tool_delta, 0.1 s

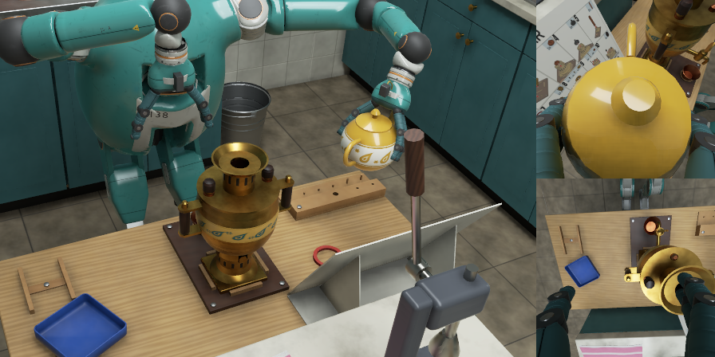R -137 747 1146, 0 100 0, 89 0 45, 126, tips 0 -75 146, 12 74 147, -12 74 147. L 297 864 1303, -35 81 -46, -80 -1 60, 125, tips 0 76 144, 12 -66 147, -12 -67 147. Base. Camera 1163, 4 60 80, 100 -7 0

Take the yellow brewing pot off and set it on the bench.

R482544506500499500500 L451485516503500498485t500477507i500530503m500530504 B500500500
